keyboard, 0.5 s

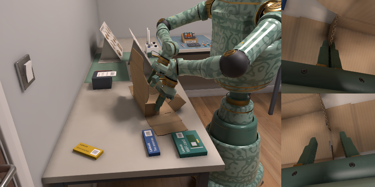R 38 497 1169, -52 84 -17, -29 1 96, 50. L 56 527 940, -44 89 -13, -28 0 96, 2. Base. Camera 1370, -2 43 90, 100 4 0

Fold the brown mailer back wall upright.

R> a24 f37 s5 j1 L> x2
